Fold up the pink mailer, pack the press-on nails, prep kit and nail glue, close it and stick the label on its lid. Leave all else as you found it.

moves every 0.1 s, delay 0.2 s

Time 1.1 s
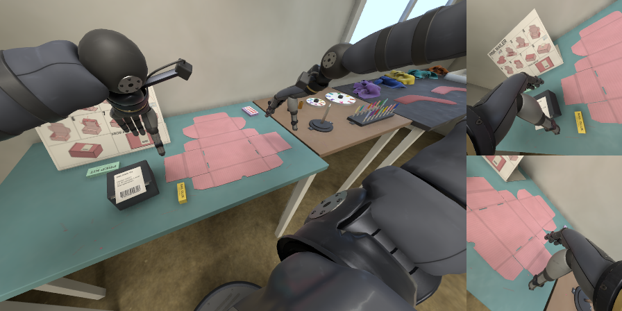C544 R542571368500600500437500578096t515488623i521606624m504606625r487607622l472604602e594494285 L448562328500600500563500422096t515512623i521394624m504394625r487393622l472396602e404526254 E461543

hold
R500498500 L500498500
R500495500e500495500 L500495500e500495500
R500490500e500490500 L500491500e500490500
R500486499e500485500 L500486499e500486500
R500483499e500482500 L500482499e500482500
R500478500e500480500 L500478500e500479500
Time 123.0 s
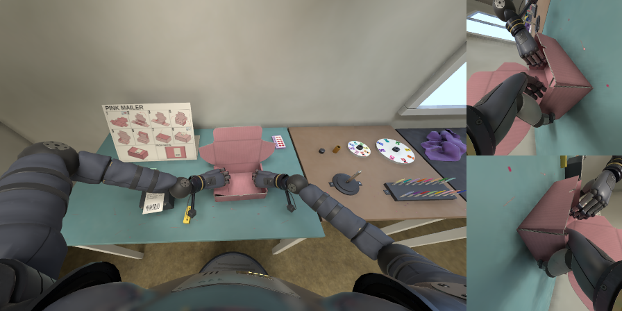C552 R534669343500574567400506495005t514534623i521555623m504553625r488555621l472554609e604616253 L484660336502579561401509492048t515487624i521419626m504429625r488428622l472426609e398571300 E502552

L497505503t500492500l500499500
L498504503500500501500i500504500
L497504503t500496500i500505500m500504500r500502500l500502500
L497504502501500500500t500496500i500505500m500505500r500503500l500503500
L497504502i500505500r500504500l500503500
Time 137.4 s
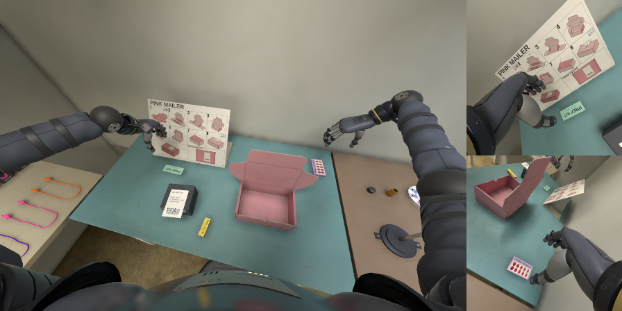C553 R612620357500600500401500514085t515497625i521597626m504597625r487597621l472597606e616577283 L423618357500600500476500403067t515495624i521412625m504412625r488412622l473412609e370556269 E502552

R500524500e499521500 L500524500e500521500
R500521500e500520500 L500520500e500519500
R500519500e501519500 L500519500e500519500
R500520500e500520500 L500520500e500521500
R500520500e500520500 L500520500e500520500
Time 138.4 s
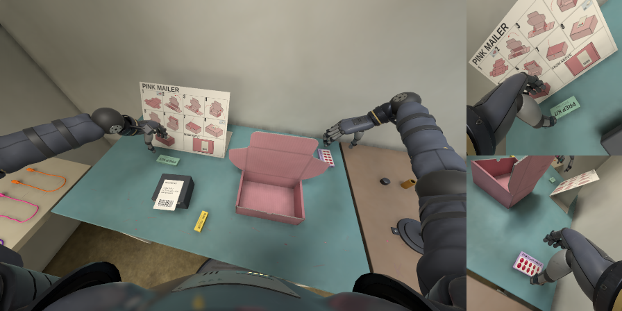C553 R612622357500600500401500514085t515497625i521597626m504597625r487597621l472597606e616577282 L423619357500600500476500403067t515495624i521412625m504412625r488412622l473412609e370556269 E502552

R500510499e501514499 L500509500e499514499
Re501506499
hold
R500500500
hold
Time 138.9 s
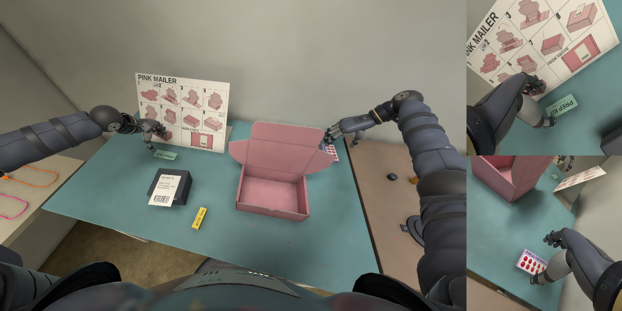C553 R612620356500600500401500514085t515497625i521597626m504597625r487597621l472597606e616577282 L423617357500600500476500403067t515495624i521412625m504412625r488412622l473412609e370556269 E502552

hold
R499516500
R499531499
R499534499
R500529500
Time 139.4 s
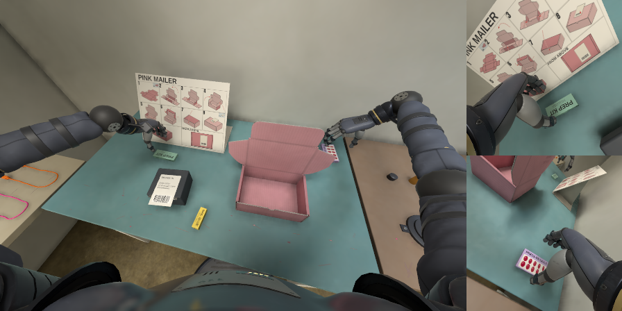C553 R612623357500600500401500514085t515497625i521597626m504597625r487597621l472597606e616578283 L423618357500600500476500403067t515495624i521412625m504412625r488412622l473412609e370556269 E502552

R500524500
R500519500
R499511500
R500504500
hold
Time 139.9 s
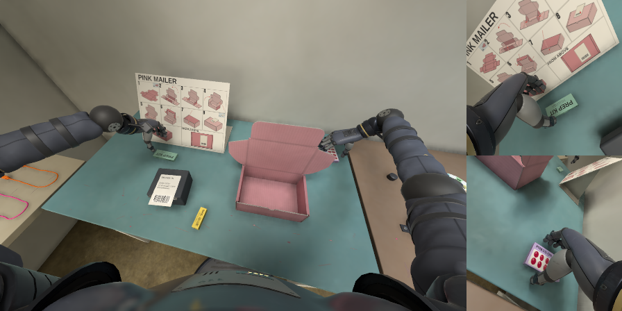C553 R612638356500600500401500514085t515497625i521597626m504597625r487597621l472597606e612582284 L423618357500600500476500403067t515495624i521412625m504412625r488412622l473412609e370556269 E502552

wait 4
R500499500
hold
hold
hold
Rt500504500i500496500m500495500r500495500l500497501
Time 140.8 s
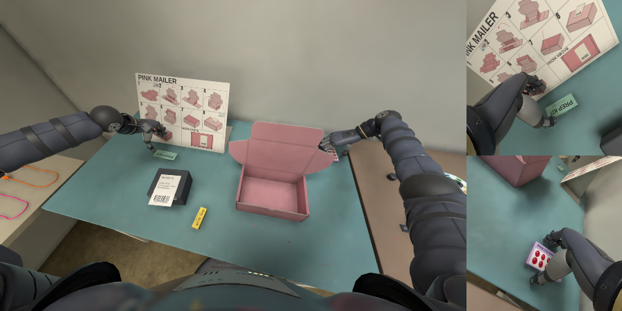C553 R612639357500600500401500514085t515497625i521597626m504597625r487597621l472597606e612583284 L423618357500600500476500403067t515495624i521412625m504412625r488412622l473412609e370556269 E502552

hold
Ri500496500m500495500r500495500l500498501
Rt500503500i500496500m500495500r500495500l500494502
Rt500503500i500496500m500495500r500495500l500489502
Ri500496500m500495500r500495500l500491502
Rt500503500i500496500m500495500r500495500l500494500
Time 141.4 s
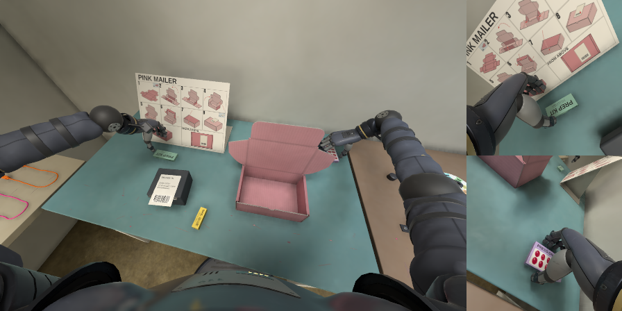C553 R612639357500600500401500514073t515502625i521591626m504589625r488590621l472591608e612583284 L423618357500600500476500403067t515495624i521412625m504412625r488412622l473412609e370556269 E502552

Rt500503500i500496500m500495500r500495500l500495500
Ri500496500m500495500r500495500
Rt500503500i500496500m500495500r500495500l500495500
Rt500503500i500496500m500495500r500495500l500495500
Rt500503500i500496500m500495500r500495500l500495500
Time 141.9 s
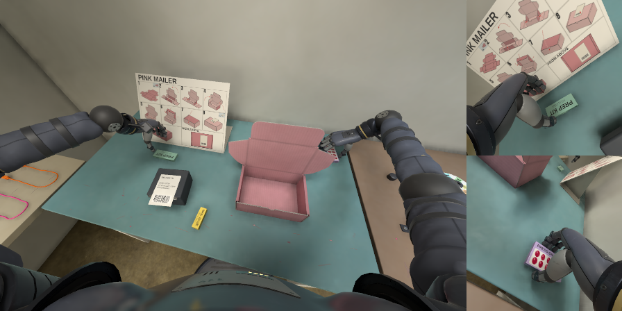C553 R612639357500600500401500514062t515506625i521585626m504582625r488582621l472580609e612583284 L423618357500600500476500403067t515495624i521412625m504412625r488412622l473412609e370556269 E502552

Rt500504500i500495500m500495500r500495500l500495500
Rt500499500i500495500m500501500r500495500l500495500
Ri500495500m500501500r500501500l500495500
Ri500494500r500501500l500495500
Ri500499500r500499500l500498500
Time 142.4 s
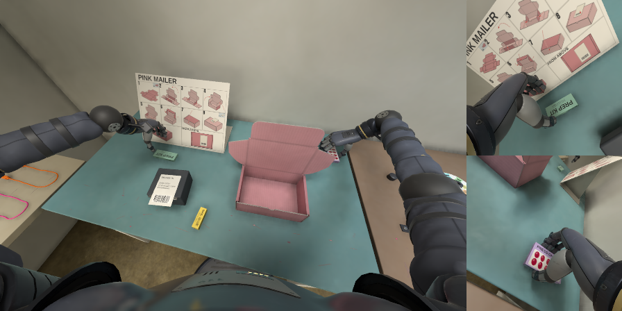C553 R612639357500600500401500514057t516506625i521578626m504578625r487576622l472572609e612583284 L423618357500600500476500403067t515495624i521412625m504412625r488412622l473412609e370556269 E502552

Rt500506500i500498500m500498500r500499500l500504500
Rt500512499i500496499m500497499r500499500
Rt500515499i500494499m500496499r500498500
R500494500i500493498
R500484500t500514499i500490498m500494499l500498500
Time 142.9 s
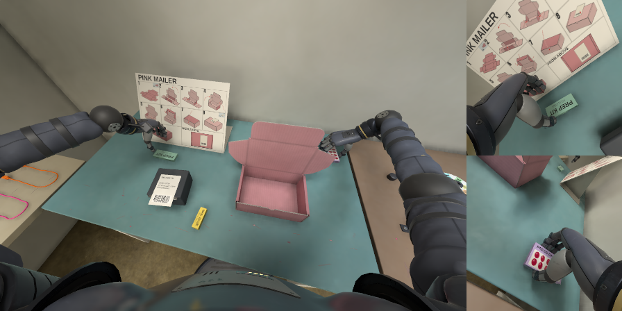C553 R612639357500600500401500514054t515508624i521577626m504577625r487577622l472573609e612583284 L423618357500600500476500403067t515495624i521412625m504412625r488412622l473412609e370556269 E502552

R500476500r500497499
R500474499
R500480499i499491499m500496499
R500491500
hold
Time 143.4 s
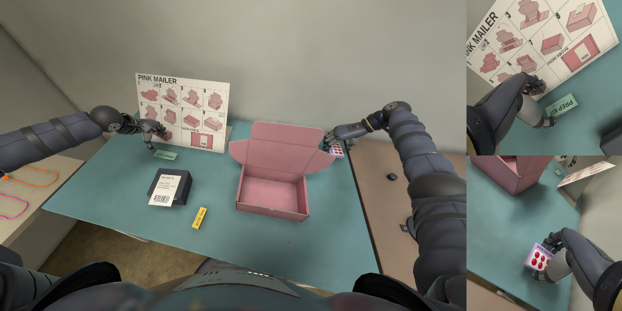C553 R612629356500600500401500514053t516508624i521575625m504576625r487575621l472572609e614580283 L423618357500600500476500403067t515495624i521412625m504412625r488412622l473412609e370556269 E502552

R500500500
hold
R494492495500501500500 L500500499
R482477485500502500500e518503476
R473466477500502500500e523501468
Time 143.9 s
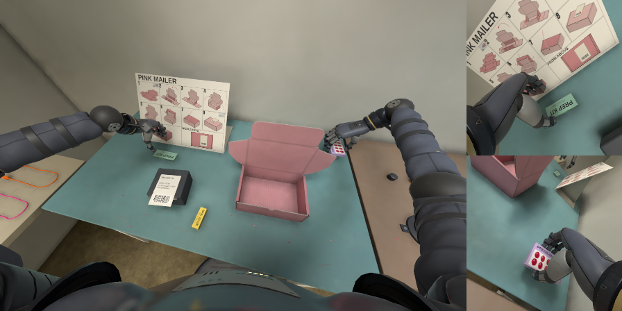C553 R611627356500600500401500514053t516508624i521575625m504576625r487575621l472572609e615580282 L423618357500600500476500403067t515495624i521412625m504412625r488412622l473412609e370556269 E502552

R469461474500503500500
R471465476500503501500
R483480486
hold
R500500501
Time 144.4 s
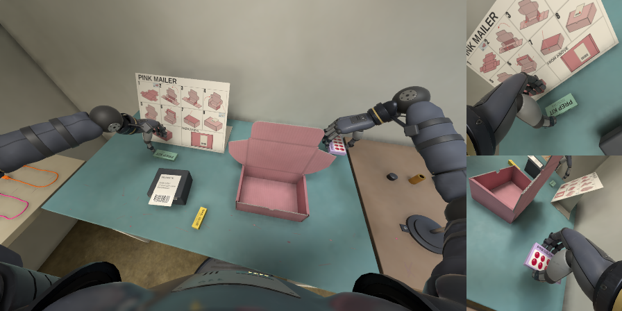C553 R597610345500600500402500518053t516508624i521575625m504576625r487575621l472572609e625580269 L423618357500600500476500403067t515495624i521412625m504412625r488412622l473412609e370556269 E502552

hold
hold
hold
B495500500
B486500500
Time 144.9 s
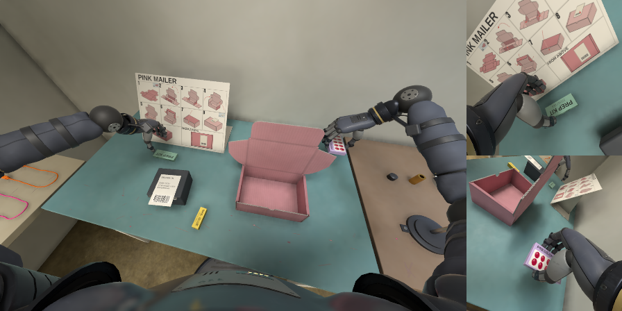C553 R597609345500600500402500518053t516508624i521575625m504576625r487575621l472572609e625579268 L423618357500600500476500403067t515495624i521412625m504412625r488412622l473412609e370556269 E502552

B481500500
B486500500
hold
hold
hold
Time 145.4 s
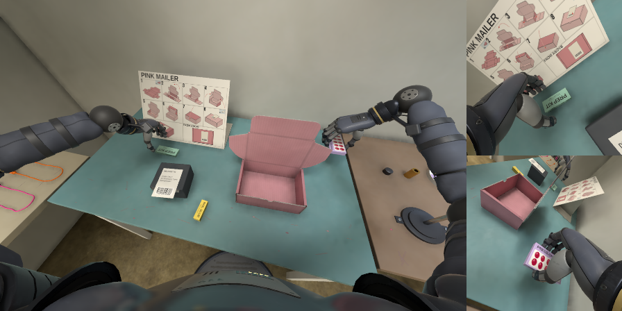C552 R597609345500600501402500518053t516508624i521575625m504576625r487575621l472572609e625580270 L423617357500600501476500403067t515495624i521412625m504412625r488412622l473412609e370557271 E502552

hold
hold
hold
hold
hold
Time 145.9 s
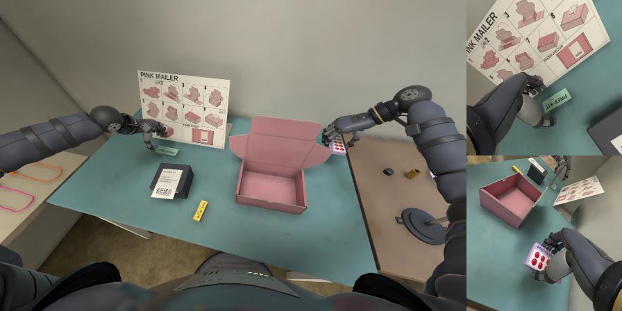C553 R597609345500600500402500518053t516508624i521575625m504576625r487575621l472572609e625580269 L423617357500600500476500403067t515495624i521412625m504412625r488412622l473412609e370556269 E502552

hold
R502498502
R510490516
R516479528
R506464514
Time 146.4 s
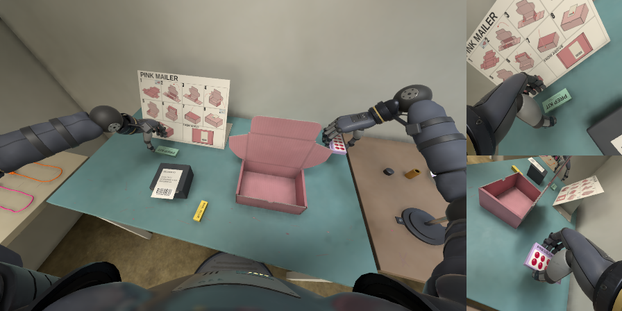C553 R598609346500600500402500518053t516508624i521575625m504576625r487575621l472572609e625579269 L423617357500600500476500403067t515495624i521412625m504412625r488412622l473412609e370556269 E502552

R492451490
R484447473
R480450467
R477455466
R475459466e513483485
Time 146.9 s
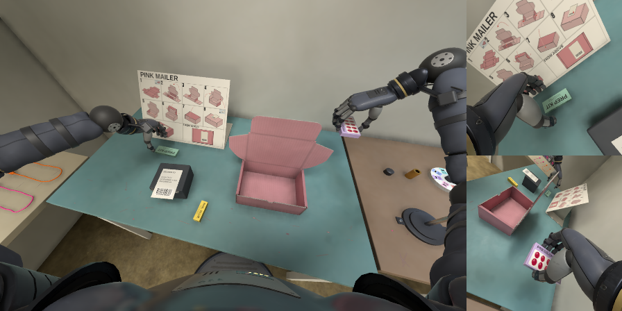C553 R595583343500600501402500518053t516508624i521575625m504576625r487575621l472571609e625571274 L423617357500600500476500403067t515495624i521412625m504412625r488412622l473412609e370556269 E502552

R472462464e514480483
R469465460e510485487
R466471458e507489490
R463478458
R460489459
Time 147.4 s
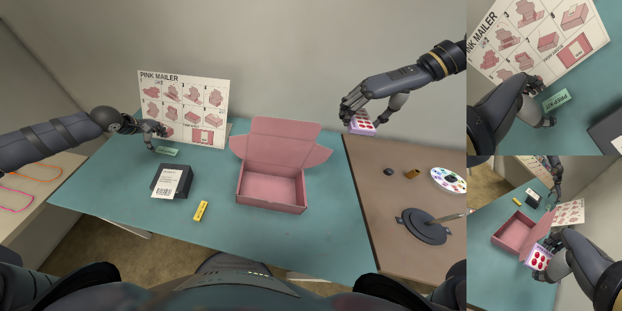C553 R581564324500600501402500518053t516508624i521575625m504576625r487575621l472571609e630564267 L423618357500600500476500403067t515495624i521412625m504412625r488412622l473412609e370556269 E502552

R458502461
R458520467
R461535476
R467547486e499520493
R473554493
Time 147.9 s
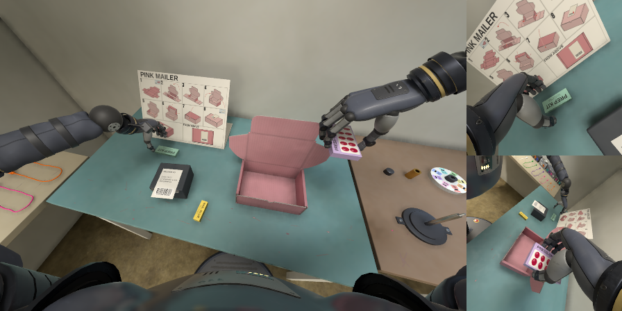C553 R559566304501600501402501519053t516508624i521575625m504576625r487575621l472571609e633563263 L423617357500600500476500403067t515495624i521412625m504412625r488412622l473412609e370556269 E502552

R478557499
R482557503
R485558506
R488558509
R492554509
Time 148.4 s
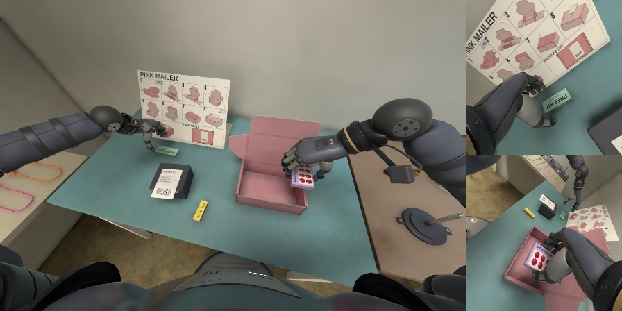C553 R546596302500600500402500518053t516508624i521575625m504576625r487575621l472571609e631574259 L423617357500600500476500403067t515495624i521412625m504412625r488412622l473412609e370556269 E502552

R495550507t499515499i500491499m500497500
R498546506
R500541505
R501534503
R501528502
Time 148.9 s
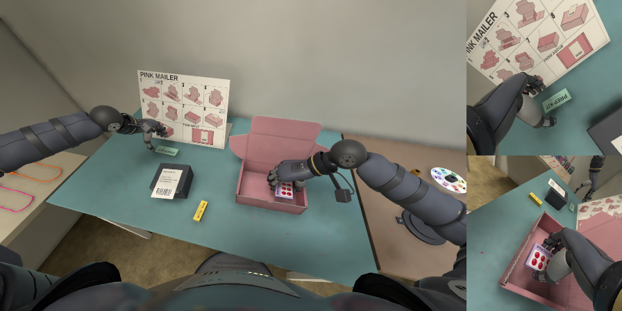C553 R543624306500600500402500518053t515508624i521575626m504576625r487576621l472571609e628586255 L423617357500600500476500403067t515495624i521412625m504412625r488412622l473412609e370556269 E502552

R500522501
R500517500
R500509500
hold
hold
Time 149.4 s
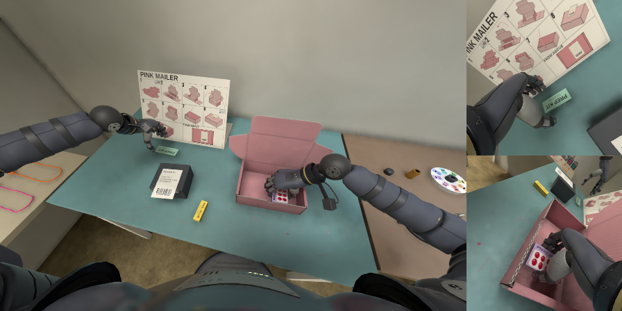C553 R543637307500600500402500518053t515508624i521575626m504576625r487576621l472571609e626591253 L423617357500600500476500403067t515495624i521412625m504412625r488412622l473412609e370556269 E502552

Rt500511499i500493499r500499500
Rt500504500i500498500m500499500
Rt500499500i500501500m500501500r500501500l500501500
Rt500498500i500502500m500502500r500502500l500503500
Rt500497500i500503500m500504500r500504500l500504500
Rt500496500i500504500m500505500r500505500l500505500
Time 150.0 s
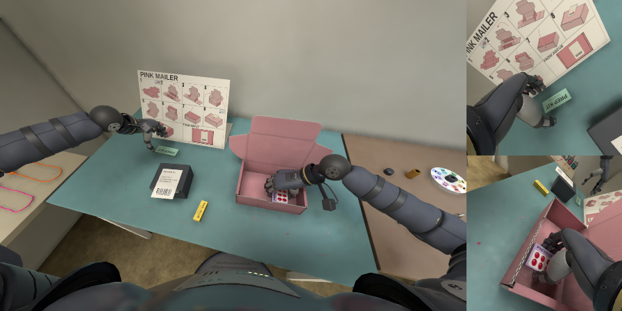C553 R543637307500600500402500518056t515506624i521577626m504577625r487577621l472573609e626591253 L423617357500600500476500403067t515495624i521412625m504412625r488412622l473412609e370556269 E502552

Rt500497500
Rt500502500i500506500m500505500r500505500l500510500
R500497499t500505500r500504500l500511500
R500481498t500505500l500508500
R500465497
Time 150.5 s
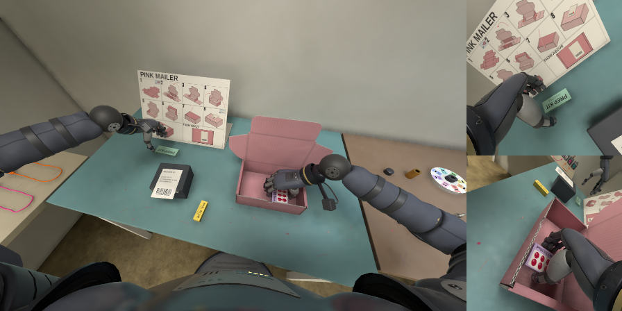C553 R543637307500600500402500518064t515504624i521583626m504583625r487583621l472582610e626591252 L423617357500600500476500403067t515495624i521412625m504412625r488412622l473412609e370556269 E502552

R499458496t500502500
R500457495
R507461489
R514467482
R520473476
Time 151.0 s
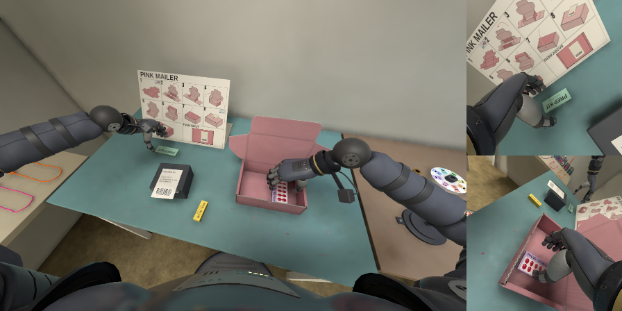C553 R544616304500600500402500518061t515508624i521585626m504585625r487585621l472587609e630583254 L423618356500600500476500403067t515495624i521412625m504412625r488412622l473412609e370556269 E502552

R522480474
R514489483
R505497494
hold
hold
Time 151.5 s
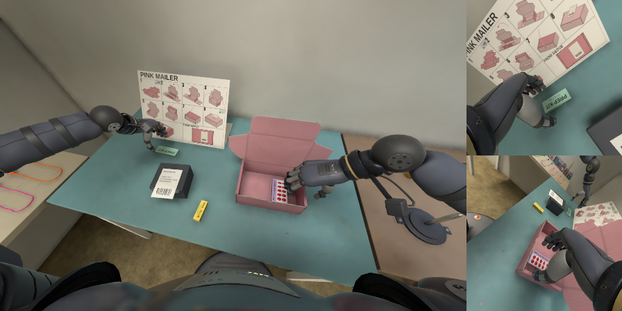C553 R552606295500600501402499518061t515508624i521585626m504585625r487585621l472587609e637568244 L423617357500600500476500403067t515495624i521412625m504412625r488412622l473412609e370556269 E502552

R500500500
hold
L500506505
L499519514
L499527517
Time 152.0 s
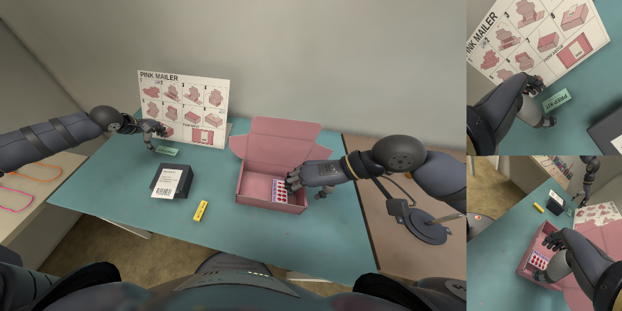C553 R552607294500600500402500518061t515508624i521585626m504585625r487585621l472587609e637568243 L423618357500600500476500403067t515495624i521412625m504412625r488412622l473412609e370556269 E502552

L500527512
L500523505
L500521501
L500520500
L500520500
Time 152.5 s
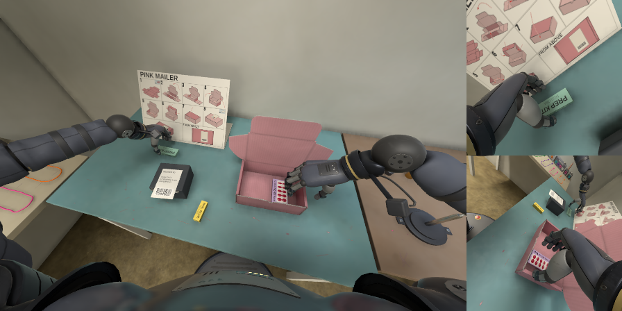C553 R552607294500600500402500518061t515508624i521585626m504585625r487585621l472587609e637568243 L423631363500600500476500403067t515495624i521412625m504412625r488412622l473412609e373561275 E502552

L500516500
L500507500
hold
hold
hold
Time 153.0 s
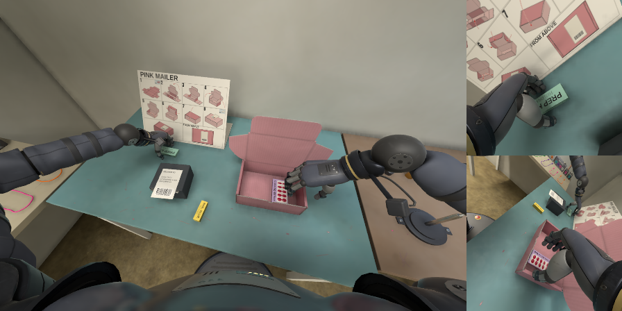C553 R552607294500600500402500518061t515508624i521585626m504585625r487585621l472587609e637568243 L423639363500600500476500403067t515495624i521412625m504412625r488412622l473412609e375564276 E502552

hold
L500499500
hold
L500499500
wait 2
Lt500495500i500505500m500504500r500504500l500502500
Lt500494500i500506500m500505500r500505500l500503500
Lt500494500i500506500m500505500r500505500l500502499
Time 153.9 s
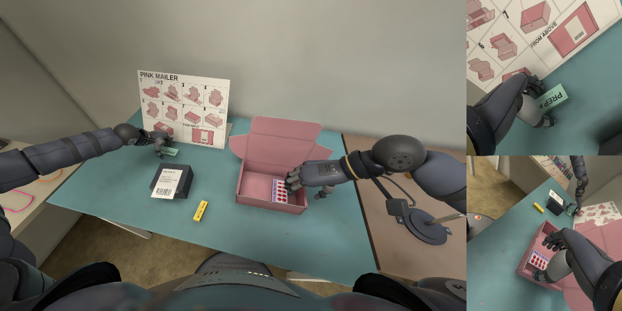C553 R552607294500600500402500518061t515508624i521585626m504585625r487585621l472587609e637568243 L423638363500600500476500403067t515495624i521412625m504412625r488412622l473412609e374564276 E502552

Lt500495500i500505500m500505500r500505500
Lt500495500i500505500m500505500r500505500
Lt500496500i500505500m500505500r500505500l499503499
Lt500496500i500505500m500505500r500505500l500506500
Lt500496500i500505500m500505500r500505500l500506500
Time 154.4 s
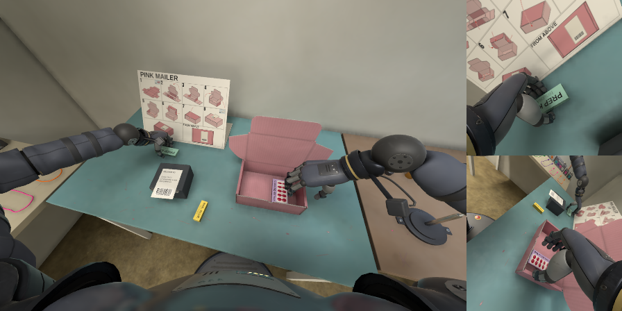C553 R552607294500600500402500518061t515508624i521585626m504585625r487585621l472587609e637568243 L423638363500600500476500403050t515486624i521421625m504420626r488420622l473415609e374564276 E502552

Lt500496500i500504500m500505500r500505500l500506500
Lt500496500i500504500m500505500r500505500l500506500
Lt500496500i500504500m500505500r500505500l500506500
Lt500501500i500504500m500506500r500505500l500506500
Lt500499500i501500500m500501500r500505500l500505500
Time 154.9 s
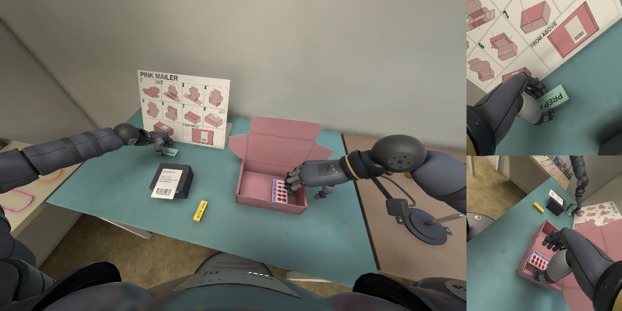C553 R552607294500600500402500518061t515508624i521585626m504585625r487585621l472587609e637568243 L423638363500600500476500403038t515481624i521428625m504428626r488428622l472425609e374564276 E502552

Lt500492499i500501500m500500499
Lt501485498i500504499m500500499r500501500
Li500505499m500503499r500503499
L500498500t500487498i500508499m500506499r500504499l500501500
L500489500l500502500
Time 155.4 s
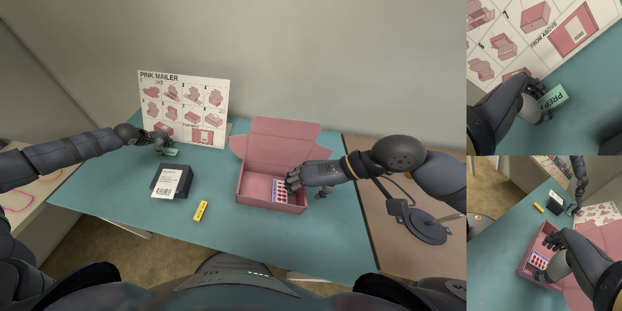C553 R552607294500600500402500518061t515508624i521585626m504585625r487585621l472587609e637568243 L423638363500600500476500403036t516480624i521429625m504429625r488430622l472431609e374564276 E502552

L500479500
L500475499e496489496
L500476500e496488496
L500485500
hold
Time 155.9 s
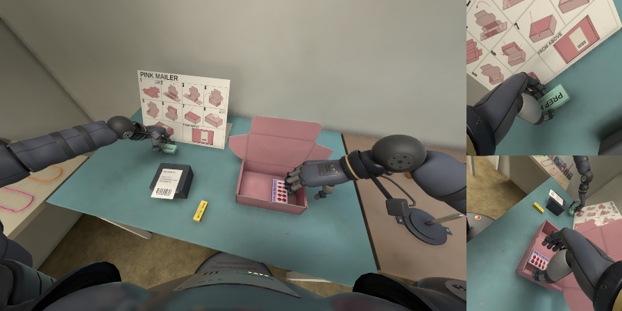C553 R552607294500600500402500518061t515508624i521585626m504585625r487585621l472587609e637568243 L423629363500600500476500403035t516480625i521430626m504431626r487432622l472433609e373561275 E502552

hold
L500500500t499486497m500504499
R503500498 L503498499500501500500
R516502491500501500500 L517491492500507500500
R530504482500503500500 L532483484500512500500
R538504476500503500500e501411455 L540479478500515500500
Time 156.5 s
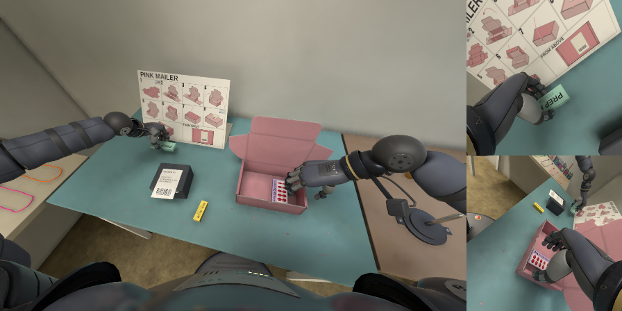C553 R553607294500600500402500518061t515508624i521585626m504585625r487585621l472587609e638567242 L423627362500600500475500403035t516480625i521430626m504430626r487432622l472433609e373559274 E502552

R543504474500504500500e489418455 L545477474500519500500
R548504476500506500500e482436454 L548479471500521500500
R550504477500507499500e480456456 L549482468500523499500t498487497i500507498
R551504478500508499500e481472459 L549484466500524500500
R552503479500509500500e483483464 L549486464500524500500
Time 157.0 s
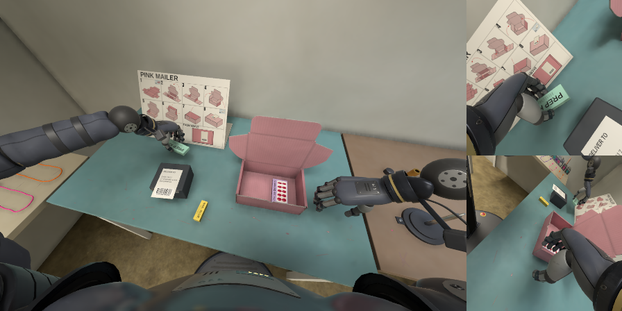C553 R574609282500600500403500526061t515508624i521585626m504585625r487585621l472587609e636527218 L445616351500600500447500416035t516480624i521430626m504430626r487432622l472433609e374557276 E502552

R548500489500513500500e486488474 L550490464499525500500
R538495507500519500500 L549495464499526500500
R521490525499522500500 L550498466499526499500
R497486539499523499500 L552501469499526499500e528502531
R482485539500523499500 L554504472500525500500e535502535
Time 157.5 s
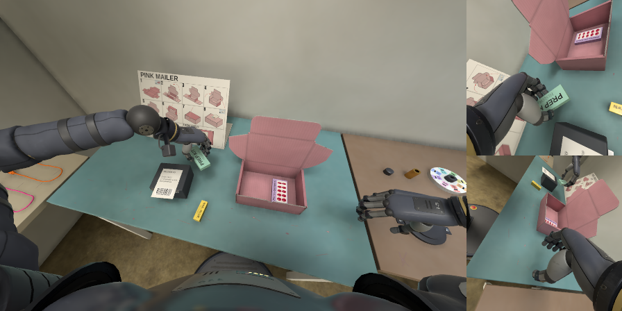C553 R601608278499600501415499553061t515508624i521585626m504585625r487585621l472587609e627518203 L475610329499600500411500454035t515481624i521431625m504431626r487432622l472433609e382557288 E502552

R481486527500525500500 L555505476500524500500e542504536
R487489514500521500500 L557505480500523499500e549506535
R493495505501511500500 L559505485500521499500
L556509490500518500500
L550516496500514500500
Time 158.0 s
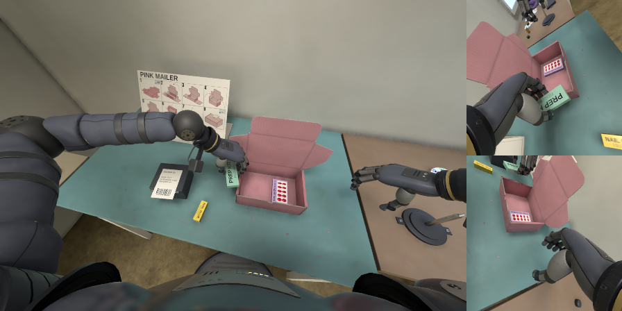C553 R595602292500600499442501581061t515508624i521585626m504585625r487585621l472587609e624507212 L503612316500600500400500495035t515481624i521431625m504431626r487432622l472433609e401558304 E502552

R500500500 L536526500500510499500
L516535503
L503538504e507519498
L499534503
L499527502500500500500
